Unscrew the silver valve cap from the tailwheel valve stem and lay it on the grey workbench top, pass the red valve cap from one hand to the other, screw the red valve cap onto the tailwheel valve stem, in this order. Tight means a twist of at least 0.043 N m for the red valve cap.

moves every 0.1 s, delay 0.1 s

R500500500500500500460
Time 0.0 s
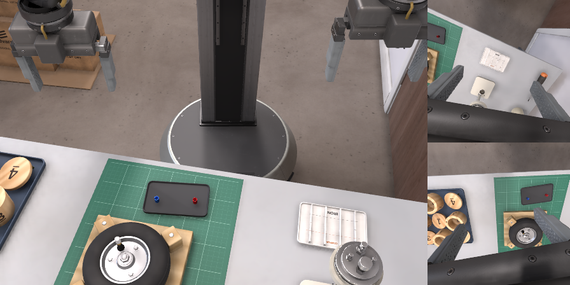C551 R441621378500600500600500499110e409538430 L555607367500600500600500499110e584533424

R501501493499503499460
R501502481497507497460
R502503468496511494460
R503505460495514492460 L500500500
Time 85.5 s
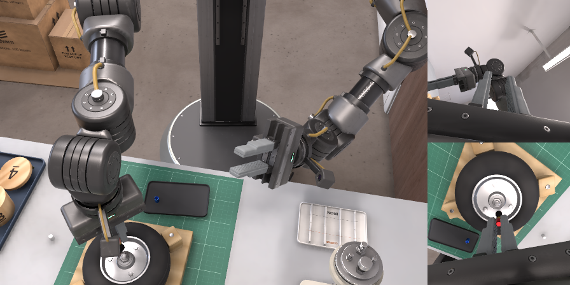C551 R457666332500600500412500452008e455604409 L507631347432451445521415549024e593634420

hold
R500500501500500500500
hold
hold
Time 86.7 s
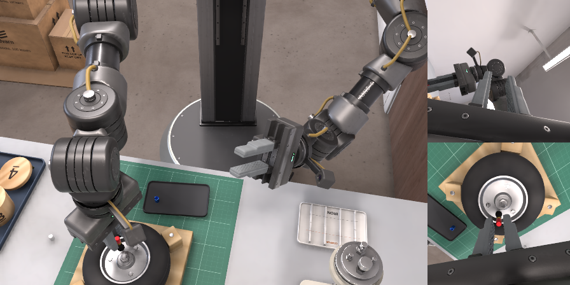C551 R457666332500600500452500412016e453607409 L506631347432451445521415549024e593634420

R501500501500443499500
R500500501500444499500e494494498
R499500501500443500500e498498498
R500500500500443500500e501500500
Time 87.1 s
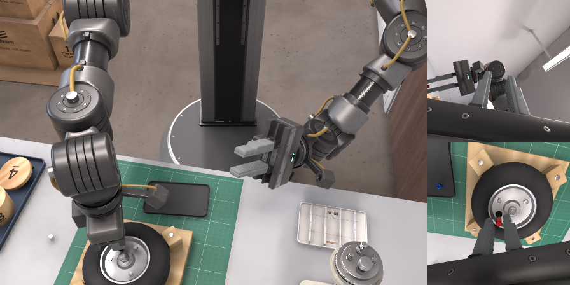C551 R457666332500600500530500405016e449604409 L507631347432451445521415549024e593634420

R500499500500443500500e501498499
R500499500500443500500e501498499
R500499500500444500500e502500500
R500501501500444500500e502501499
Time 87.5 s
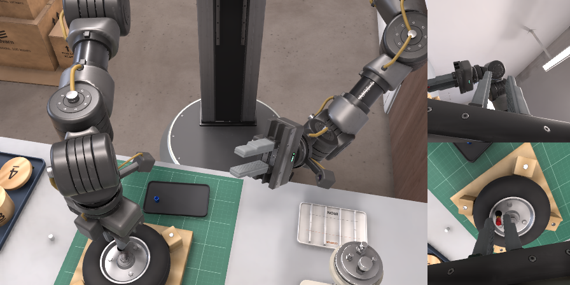C551 R457666332500600500594500465016e450604409 L507631347432451445521415549024e593634420

R500501501500443500500e501499499
R500500500500443500500e502499500
R500499500500443500500e502500499
R500499500500443500500e501500500
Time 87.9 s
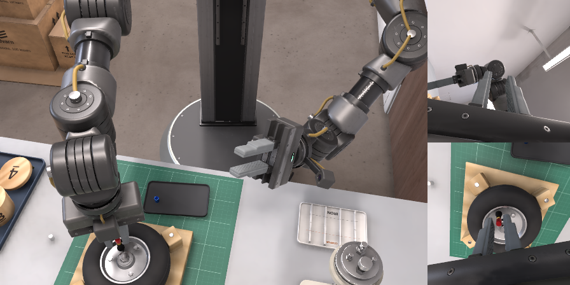C551 R457666332500600500594499535016e450604409 L506631347432451445521415549024e593634420

R500500500500443500500e501499500
R500500500500442500500e502500501
R500500500500443501500
R500500500500443501500e500501501
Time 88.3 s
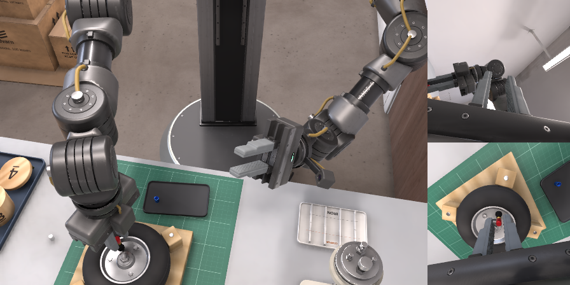C551 R457666332500600501539499592016e451604409 L506631347432451445521415549024e593634420

R500500500500444500500e500505502
R500501501500444499500e498505500
R500499500500443500500e497499501
R500500500500443500500e499500501
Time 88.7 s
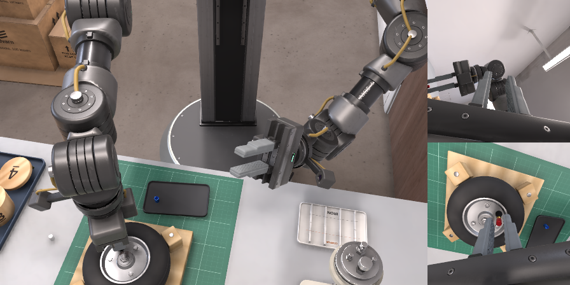C551 R457666332500600500461500592016e450604409 L507631347432451445521415549024e593634420

R500500500500443500500e500501500
R500500500500442500500e498500500
R500500500500446500500e497495500
R500500500500465500500
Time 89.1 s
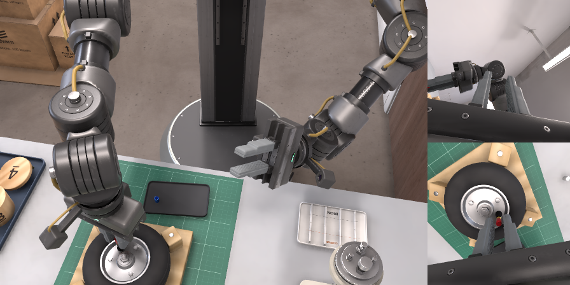C551 R457666332499600500406499535016e450604409 L507631347432451445521415549024e593634420

hold
R500500500500498500500
R500500500500500500484
hold
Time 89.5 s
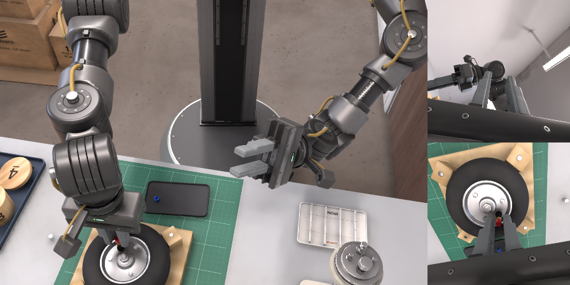C551 R457666332499600500401499515016e449602408 L507631347432451445521415549024e593634420

hold
hold
R500499500500504500500
R500499500500522500500
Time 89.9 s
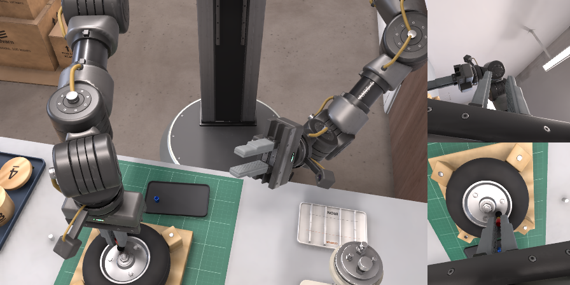C551 R457666332499600500401499515008e449602408 L506631347432451445521415549024e593634420

R500499500500543500500
R500499500499554500500
R500499500499556500500
R500499500500556500500
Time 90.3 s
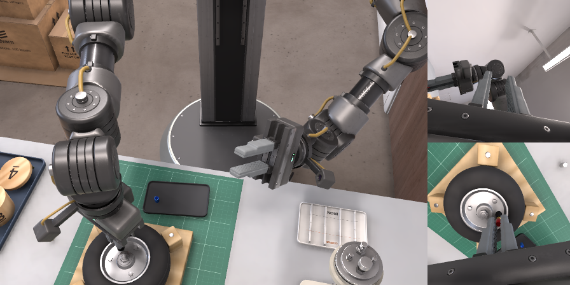C551 R457666332499600500426500568008e451606409 L507631347432451445521415549024e593634420

R500499500500557500500
R500499500500556500500e504491499
R500499500500556500500e500499500
R500499500500557500500e498500500
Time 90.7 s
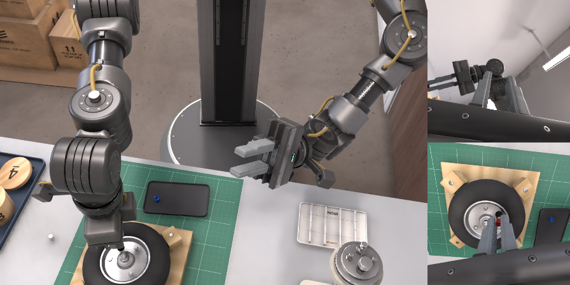C551 R457666332500600500498500600008e454604409 L507631347432451445521415549024e593634420

R500499500500557500500e499499500
R500499500500556500500e499499500
R500499500500556500500e499499499
R500499500500556500500e500500500
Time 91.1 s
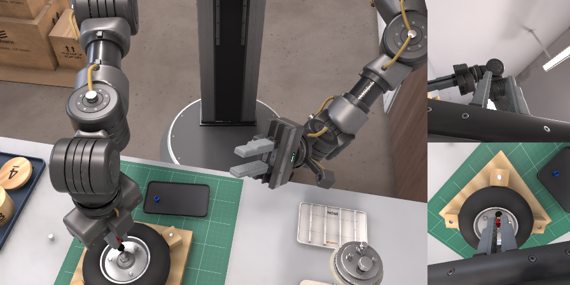C551 R457666332500600501570500571008e453604409 L507631347432451445521415549024e593634420

R500499500500557500500e500500500
R500499500500557500500e501499500
R500499500500557500500e500501501
R500499500500556500500e500502501
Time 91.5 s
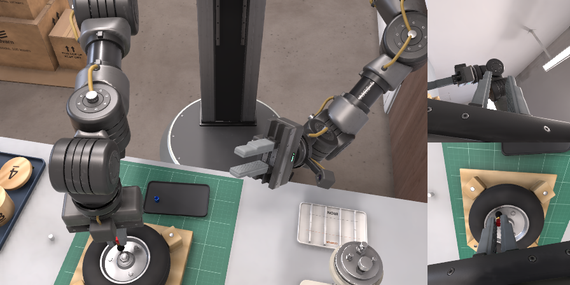C551 R457666332500600501600500499008e453604409 L507631347432451445521415549024e593634420

R500499500500557500500e501501501
R500499500500557500500e502499501
R500499500500557500500e501500501
R500499500500556500500e501501501
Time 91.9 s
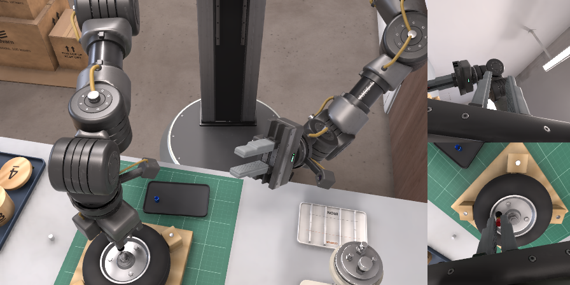C551 R457666332501600500569500427008e454604409 L507631347432451445521415549024e593634420

R500499500500556500500e501499500
R500499500500556500500e502499501
R500499500500556500500e501499500
R500499500500557501500e501501501
